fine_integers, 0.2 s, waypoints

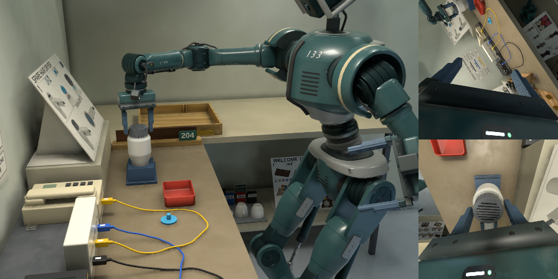R 578 -207 174, 0 0 -100, 100 3 0, 69. L 254 472 253, 72 -60 -36, 18 66 -73, 110. Base. Camera 784 1120 623, -30 -89 -34, -95 32 0
57804,-20738,17400,21875,22486,27,6865,25411,47236,25260,-2146,20736,-10242,11000,0,0,0

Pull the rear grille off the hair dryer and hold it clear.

57796,-20751,17444,26444,16872,10,6865,25377,47210,25196,2324,19987,-7566,11000,-14,-8,-1
